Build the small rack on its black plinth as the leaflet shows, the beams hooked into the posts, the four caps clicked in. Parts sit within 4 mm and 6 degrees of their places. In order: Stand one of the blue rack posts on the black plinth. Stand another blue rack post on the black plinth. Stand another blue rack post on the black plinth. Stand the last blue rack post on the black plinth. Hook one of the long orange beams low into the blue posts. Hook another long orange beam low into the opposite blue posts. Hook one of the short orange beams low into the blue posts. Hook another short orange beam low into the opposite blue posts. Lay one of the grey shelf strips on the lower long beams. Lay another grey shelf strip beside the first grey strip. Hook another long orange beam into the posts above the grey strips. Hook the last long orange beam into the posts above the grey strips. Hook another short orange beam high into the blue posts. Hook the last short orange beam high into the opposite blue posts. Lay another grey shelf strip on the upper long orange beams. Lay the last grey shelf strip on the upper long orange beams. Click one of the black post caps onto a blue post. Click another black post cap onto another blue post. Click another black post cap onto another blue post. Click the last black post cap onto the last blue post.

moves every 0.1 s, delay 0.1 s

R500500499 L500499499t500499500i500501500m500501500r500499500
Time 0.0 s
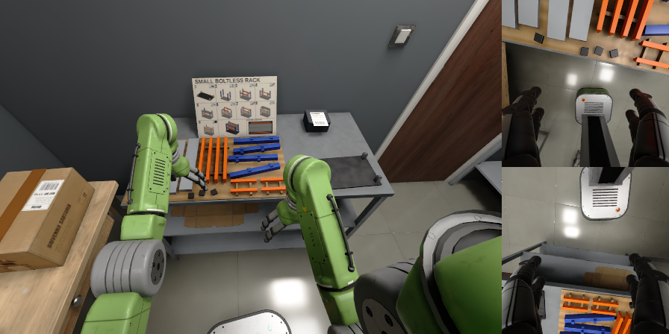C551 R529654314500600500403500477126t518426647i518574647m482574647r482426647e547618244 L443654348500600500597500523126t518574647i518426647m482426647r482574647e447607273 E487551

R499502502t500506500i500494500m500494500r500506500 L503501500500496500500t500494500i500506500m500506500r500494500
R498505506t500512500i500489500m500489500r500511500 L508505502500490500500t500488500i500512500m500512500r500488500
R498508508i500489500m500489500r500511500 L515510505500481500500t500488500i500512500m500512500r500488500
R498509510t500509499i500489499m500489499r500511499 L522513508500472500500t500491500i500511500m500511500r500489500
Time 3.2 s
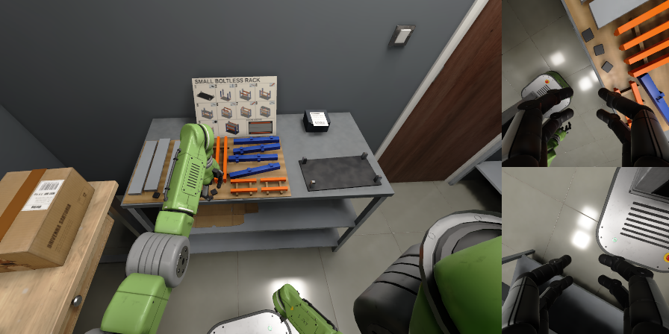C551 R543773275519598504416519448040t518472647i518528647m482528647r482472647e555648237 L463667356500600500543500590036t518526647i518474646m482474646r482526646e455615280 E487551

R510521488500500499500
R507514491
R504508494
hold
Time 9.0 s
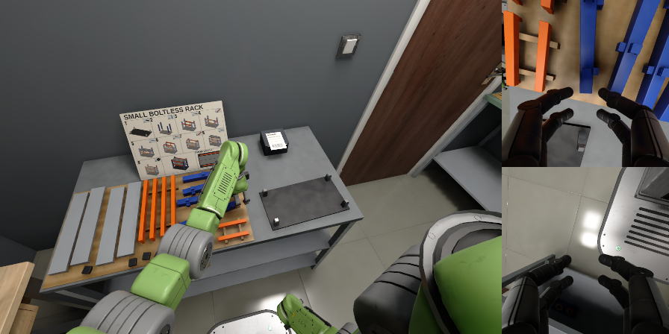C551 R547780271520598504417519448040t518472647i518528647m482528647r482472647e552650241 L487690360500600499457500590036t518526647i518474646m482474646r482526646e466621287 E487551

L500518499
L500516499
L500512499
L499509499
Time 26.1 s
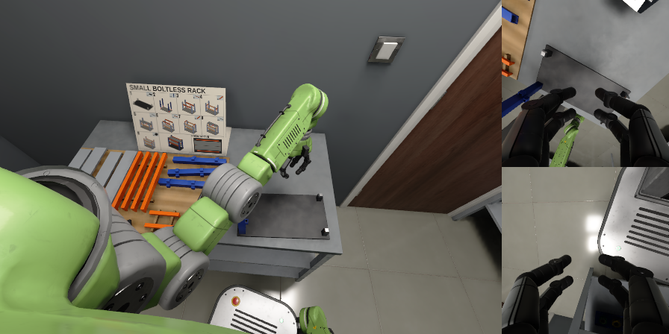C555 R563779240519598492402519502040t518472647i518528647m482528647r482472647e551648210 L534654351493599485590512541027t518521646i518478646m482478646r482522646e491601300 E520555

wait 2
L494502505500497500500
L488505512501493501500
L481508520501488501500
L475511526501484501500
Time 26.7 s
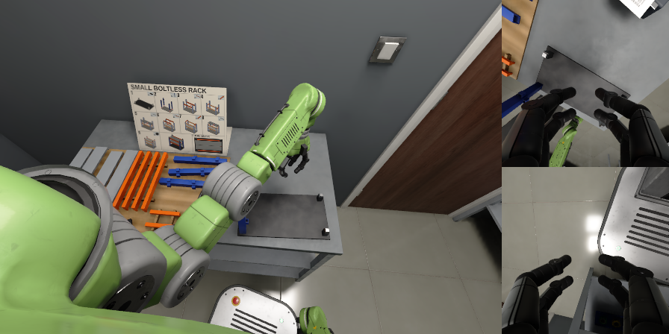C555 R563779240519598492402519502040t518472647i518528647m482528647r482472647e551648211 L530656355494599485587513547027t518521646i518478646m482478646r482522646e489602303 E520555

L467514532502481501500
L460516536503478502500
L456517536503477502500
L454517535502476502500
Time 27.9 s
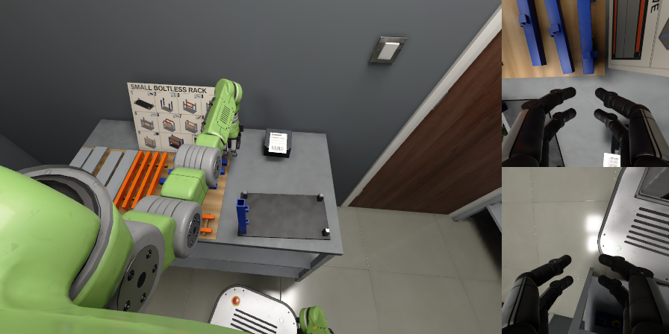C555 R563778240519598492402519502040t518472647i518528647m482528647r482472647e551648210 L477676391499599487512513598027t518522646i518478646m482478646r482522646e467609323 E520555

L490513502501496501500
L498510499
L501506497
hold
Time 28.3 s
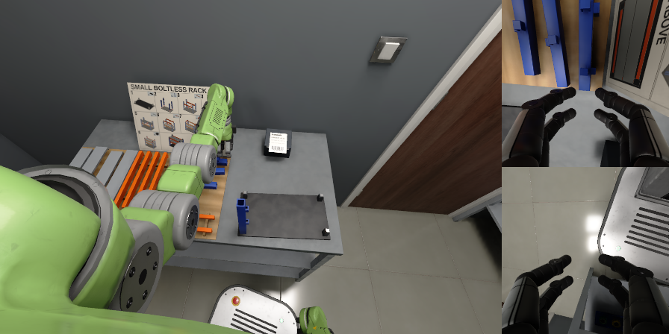C555 R563778240519598492402519502040t518472647i518528647m482528647r482472647e551648210 L474682393499599487507513599027t518522646i518478646m482478646r482522646e466610324 E520555

hold
hold
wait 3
L501499499
hold
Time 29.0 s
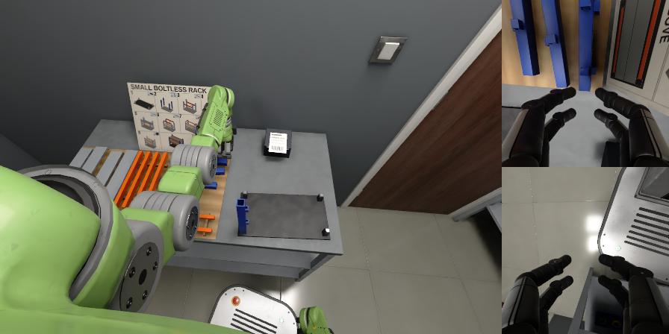C555 R563778240519598492402519502040t518472647i518528647m482528647r482472647e551648210 L474682393499599488507512599027t518522646i518478646m482478646r482522646e466610324 E520555

hold
hold
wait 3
L500506497
L500513496
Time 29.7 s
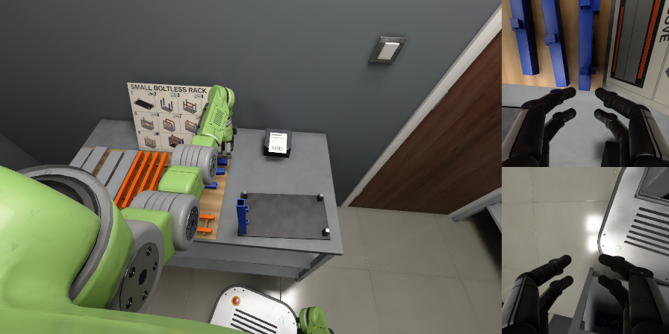C555 R563778240519598492402519502040t518472647i518528647m482528647r482472647e551648210 L474683392499599488507512599027t518522646i518478646m482478646r482522646e466610324 E520555

L500517496
L501518496500499499500
L500517496
L500515497
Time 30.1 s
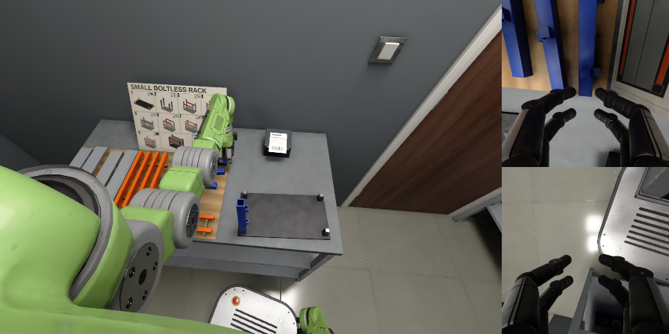C555 R563778240519598492402519502040t518472647i518528647m482528647r482472647e551648210 L474691391500599487506513599027t518521646i518478646m482478646r482522646e466612324 E520555

L500513497
L500509498
L500504498
L500501498
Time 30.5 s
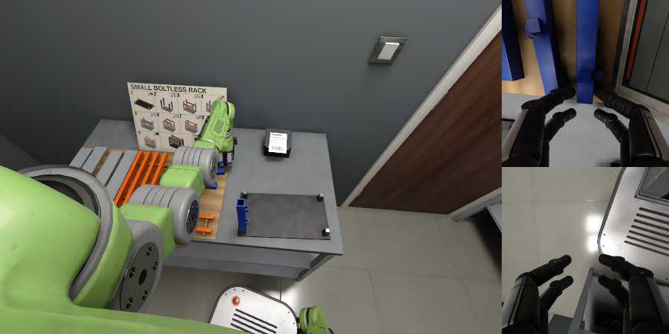C555 R563778240519598492402519502040t518472647i518528647m482528647r482472647e551648210 L474696391500599487506513599027t518522646i518478646m482478646r482522646e466613324 E520555

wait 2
Lt500498500i500502500m500502500r500498500
Lt500496500i500504500m500504500r500496500
Li500504500
Lt500496500i500504500m500504500r500496500
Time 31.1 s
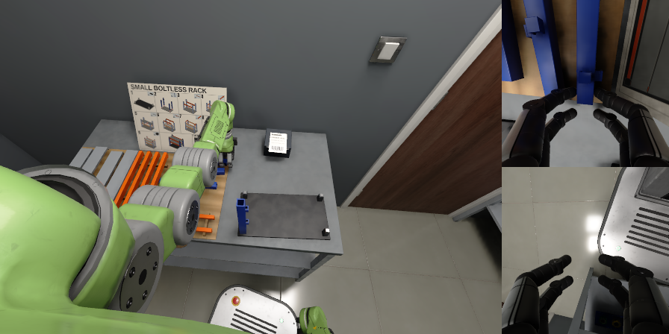C555 R563778240519598492402519502040t518472647i518528647m482528647r482472647e551648210 L474696391500599488506512599022t518519646i518480646m482481646r482519646e466613324 E520555

Lt500501500i500499500m500504500r500496500
Lm500504500r500496500
Lm500504501r500496501
Lm500504500r500496500
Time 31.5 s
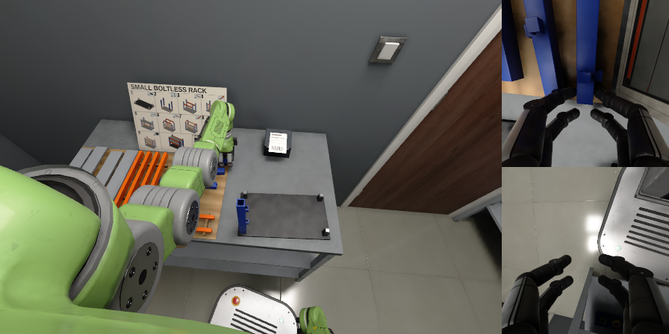C555 R563778240519598492402519502040t518472647i518528647m482528647r482472647e551648210 L474696391500599488506512599024t518520647i518480647m482485646r482515646e466613324 E520555

Lm500504500r500495500
Lm500505500r500495500
Lm500505500r500495500
Lm500505500r500495500
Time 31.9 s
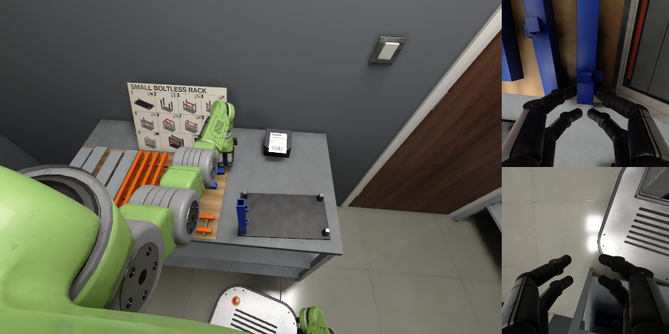C555 R563778240519598492402519502040t518472647i518528647m482528647r482472647e551648210 L474696391500599488506512599024t518520647i518480647m482490647r482510647e466613324 E520555

Lm500505500r500495500
Lt500496498i500506498m500506497r500494497
Lt500486495i500520492m500518490r500482490
Lt500499501i500504501m500503500r500497500
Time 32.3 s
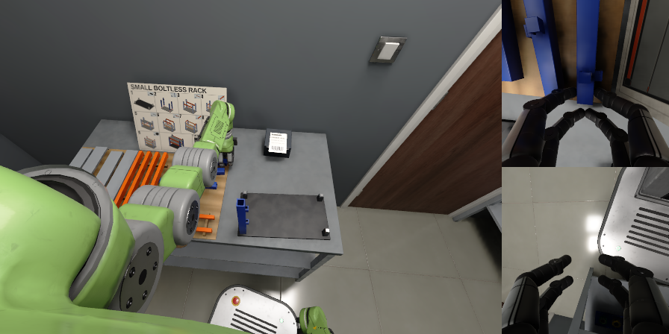C555 R563778240519598492402519502040t518472647i518528647m482528647r482472647e551648210 L474696390500599488506512599020t518518646i518482646m482494646r482506646e466613324 E520555

Lt500494498i500510497m500511495r500489495
Lt500485493i500522490m500523487r500476487
L500498499501500500500t500476488i500534481m500534477r500466477
L500492499503500499500t500477489i500532483m500533478r500467478
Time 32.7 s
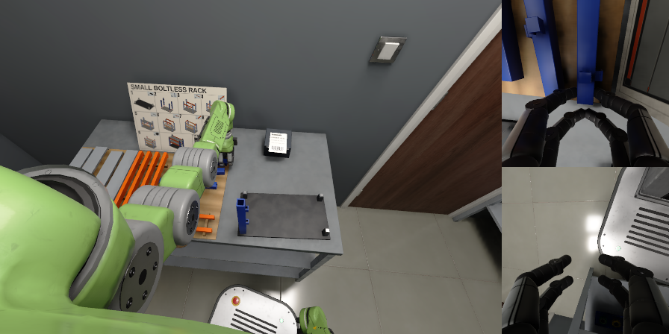C555 R563778240519598492402519502040t518472647i518528647m482528647r482472647e551648210 L474696391500599488506512599018t518517646i518483646m482495646r482505646e466613324 E520555

L499484498506500499500t500477489i500532483
L498477497507500498500
L496472496506500497500
L493467498504500497500
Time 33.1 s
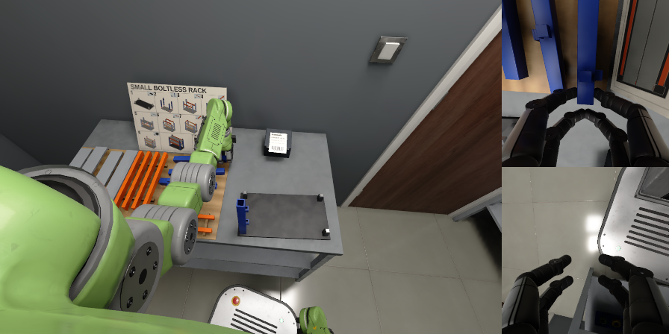C555 R563778240519598492402519502040t518472647i518528647m482528647r482472647e551648210 L473687390503600498506502600018t518517646i518483646m482495646r482505646e464620315 E520555

L490464499502500497500
L488462500501500497500
L487462501500500497500
L486462501499500497500
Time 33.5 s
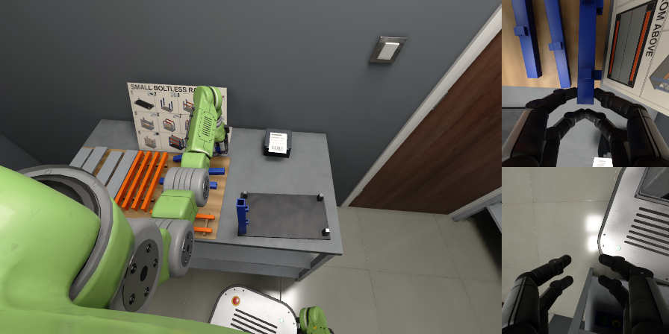C555 R563778240519598492402519502040t518472647i518528647m482528647r482472647e551648210 L468671390508600500506499600018t518517646i518483646m482495646r482505646e460617313 E520555

L486461500499500497500
L485462500499500497500
L484463500499500496500
L483464500499500496500
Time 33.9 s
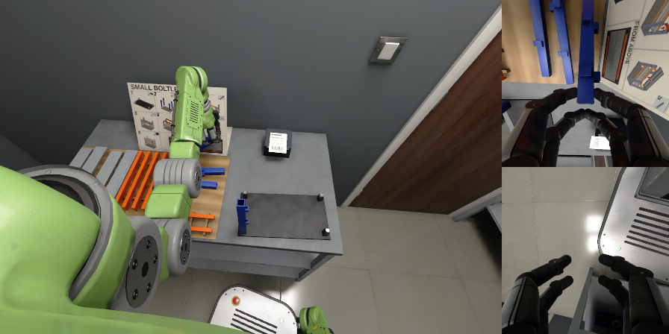C555 R563778240519598492402519502040t518472647i518528647m482528647r482472647e551648210 L462655391514599500506499600017t518517645i518483646m482495646r482505646e456610316 E520555

L482464501499500496500
L483463500499501497500
L486462500500501498500
Re499500500 L491463499500500499500e494467503
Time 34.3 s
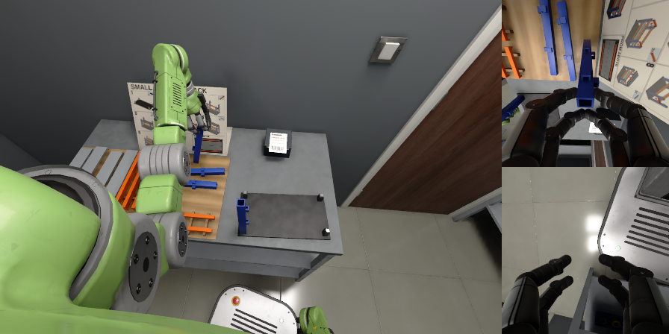C555 R563778240519598492402519502040t518472647i518528647m482528647r482472647e551648210 L455640391519598499507499600017t518516645i518483646m482495646r482505646e451600318 E520555

L496464499e497467502
L507471498e503476502
Re500501499 L520479497e509485500
L534489495e516492497
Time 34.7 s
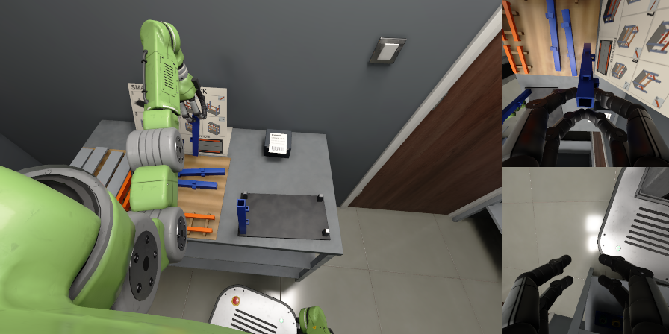C555 R563779240519598492402519502040t518472647i518528647m482528647r482472647e551648211 L458628391519598499506499600017t518516645i518483646m482495646r482505646e453589318 E520555

L545495494e520498495
L549497492e522502495
L549497490501499501500e522503493
L549497487e522502491
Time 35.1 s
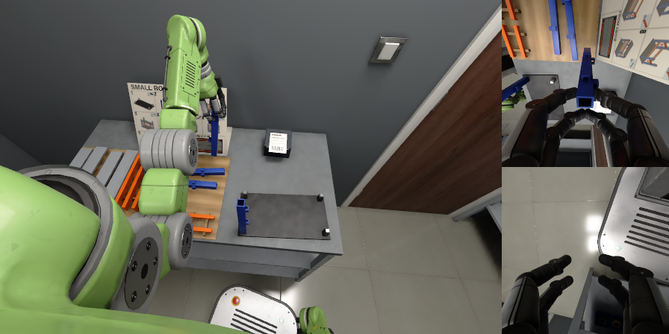C555 R563779239519598492402519502040t518472647i518528647m482528647r482472647e551648210 L478627388519598500506499600017t518516645i518483646m482495646r482505646e461589315 E520555

L549496485e521502492
L548497484e520502491
L546497482e519501489
L546497480500500499500e519503489
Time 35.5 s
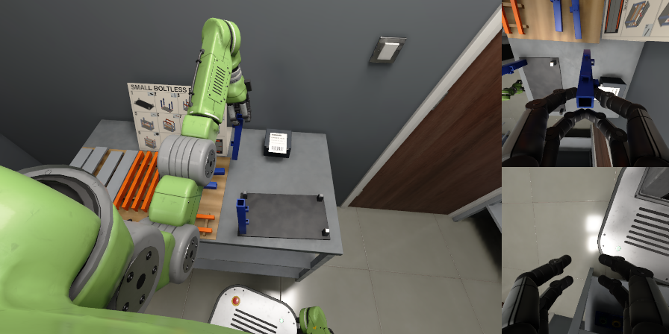C555 R563779240519598492402519502040t518472647i518528647m482528647r482472647e551648210 L499626382518598500506499600017t518516645i518483646m482495646r482505646e471590311 E520555

L545497478501500499500e518504489
L544497476
L543496474
L542497472500499499500
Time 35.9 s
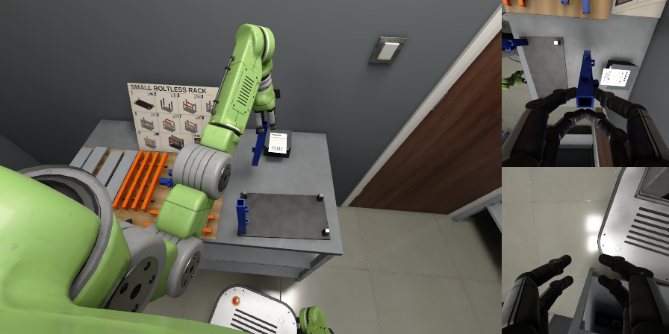C555 R563779240519598492402519502040t518472647i518528647m482528647r482472647e551648210 L518625372519598501505498600017t518516645i518483646m482495646r482505646e479592305 E520555

L541497471500499498500
L539497470e514501485
L537496468500500499500e513500484
L536496466500500498500e513504485
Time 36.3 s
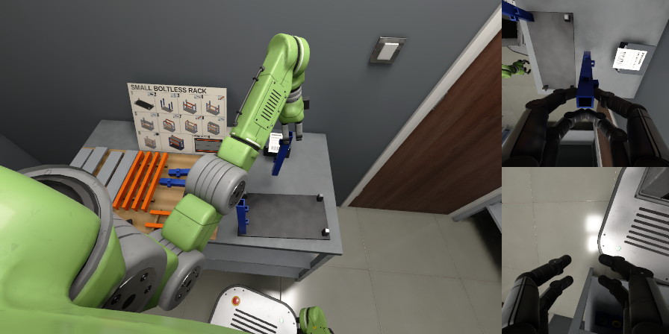C555 R563779240519598492402519502040t518472647i518528647m482528647r482472647e551648211 L536624359520598502504497600017t518516645i518483646m482495646r482505646e485594299 E520555

L535497464e512505485
L533496463499500498500
L532496462499500498500
L529497460499500498500
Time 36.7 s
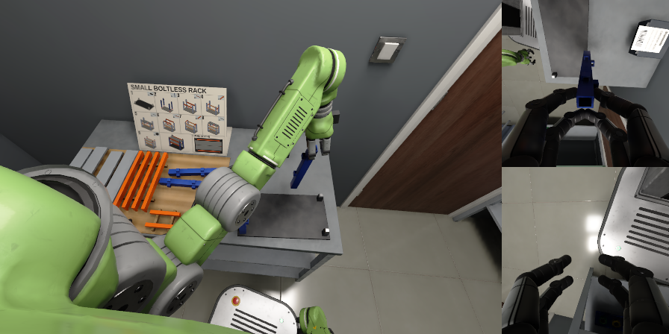C555 R563779240519598492402519502040t518472647i518528647m482528647r482472647e551648210 L551623344523597502504497600017t518516645i518483646m482495646r482505646e490596292 E520555

L528497459499500498500
L526496458499500498500
L524496458499500498500
L520497461499500498500
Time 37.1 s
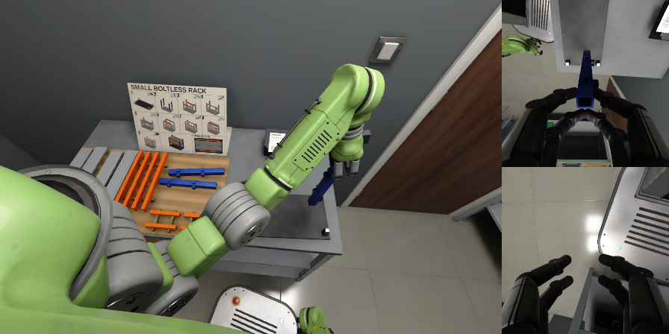C555 R563779240519598492402519502040t518472647i518528647m482528647r482472647e551648211 L563622326525597501503498600017t518516645i518483646m482495646r482505646e494599285 E520555

L516497465499500498500
L511497472
L508498478499500499500
L505501485
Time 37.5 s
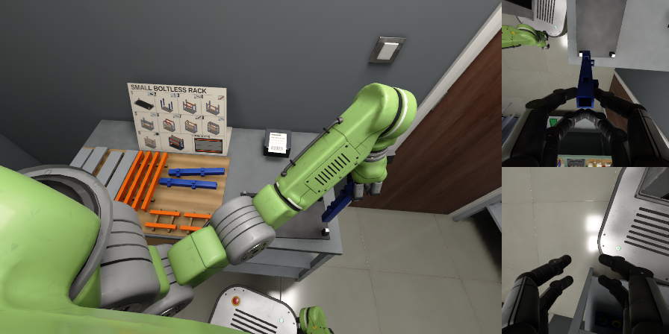C555 R563779240519598492402519502040t518472647i518528647m482528647r482472647e551648211 L570621313527596500503499600017t518516645i518483646m482495646r482505646e496601280 E520555

L502505491499501499500t500479490i500533482
L500507496
L499508498
L499509499
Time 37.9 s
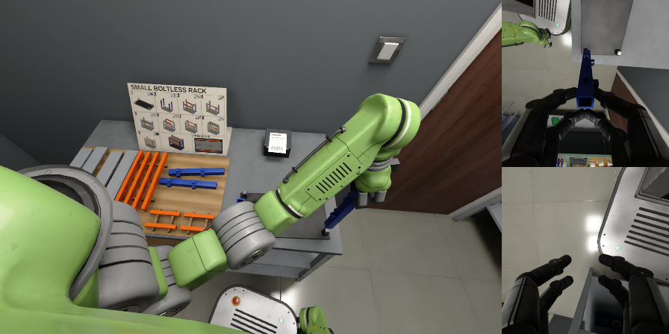C555 R563779240519598492402519502040t518472647i518528647m482528647r482472647e551648211 L571624311528596499504500600017t518516645i518483646m482495646r482505646e496604279 E520555

L498508499
L498507499
L499507499
hold
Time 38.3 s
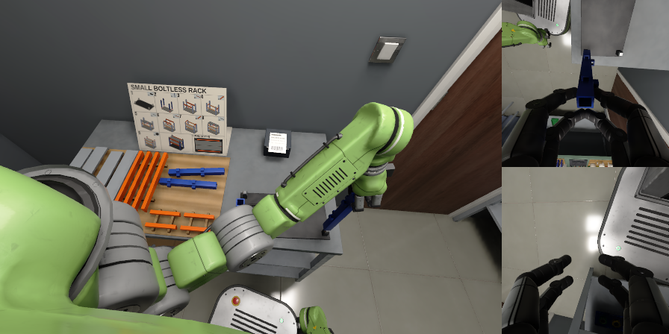C555 R563779240519598492402519502040t518472647i518528647m482528647r482472647e551648211 L571628311528596499504500600017t518517645i518483646m482495646r482505646e495607279 E520555

hold
hold
L498499499
hold
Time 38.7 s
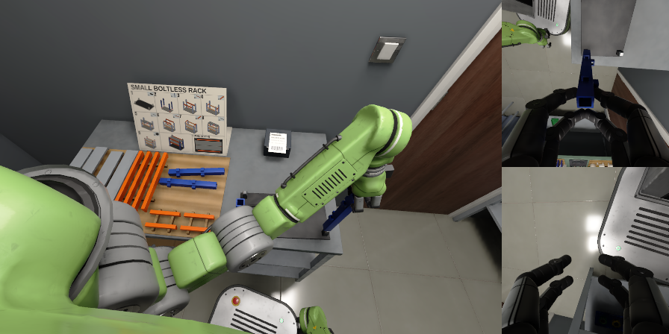C555 R563779240519598492402519502040t518472647i518528647m482528647r482472647e551648211 L571629311528596499504500600017t518517645i518483646m482495646r482505646e495607278 E520555

hold
hold
hold
hold
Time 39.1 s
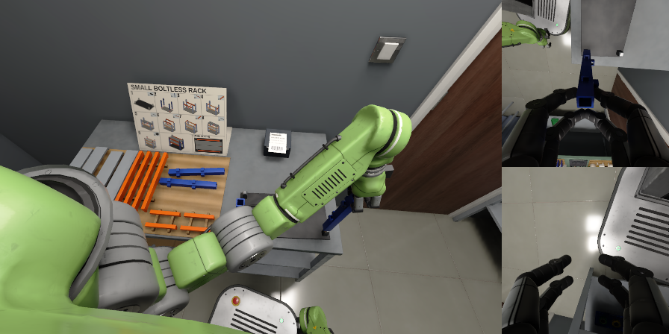C555 R563779240519598492402519502040t518472647i518528647m482528647r482472647e551648211 L571629311528596499504500600017t518517645i518483646m482495646r482505646e495607278 E520555

hold
L498499499
hold
hold
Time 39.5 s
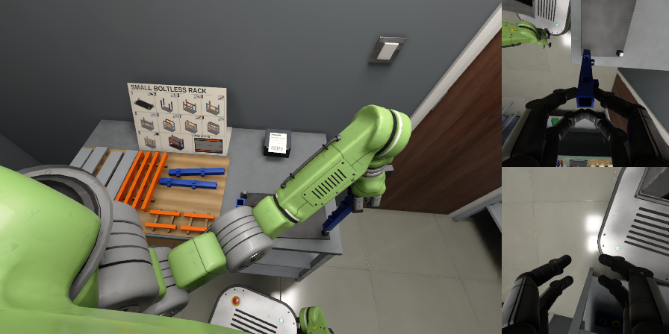C555 R563779240519598492402519502040t518472647i518528647m482528647r482472647e551648211 L571629311528596499504500600017t518517645i518483646m482495646r482505646e495607278 E520555

L498499499
hold
hold
hold
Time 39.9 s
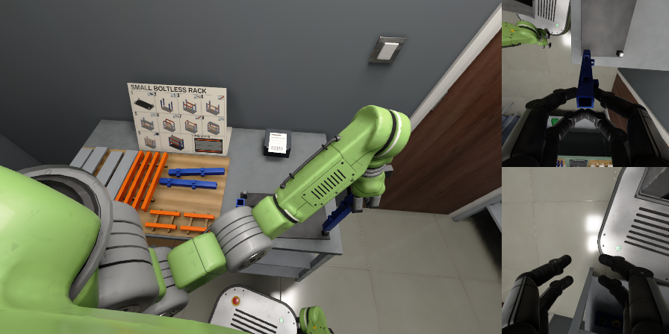C555 R563779240519598492402519502040t518472647i518528647m482528647r482472647e551648211 L570629311528596499504500600017t518517645i518483646m482495646r482505646e495607278 E520555

hold
hold
hold
L498500500499500499500
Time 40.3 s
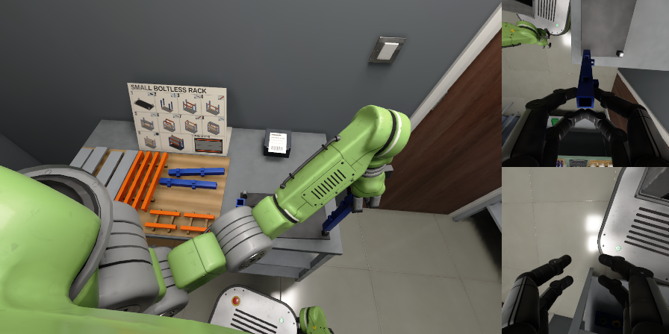C555 R563779240519598492402519502040t518472647i518528647m482528647r482472647e551648211 L570629311528596499504500600017t518517645i518483646m482495646r482505646e495607278 E520555

L498501500499501498500
L498501500499501498500
L498500499499501498500
L498501499499501498500
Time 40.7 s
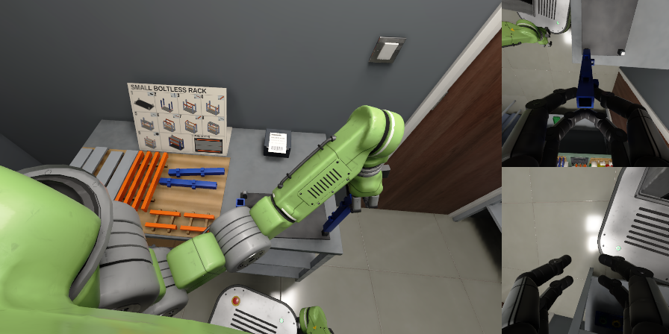C555 R563779240519598492402519502040t518472647i518528647m482528647r482472647e551648211 L570630311531595497505501600017t518517645i518483646m482495646r482505646e494609279 E520555

L498502499
L498503499500500499500
L499505499
L499506499
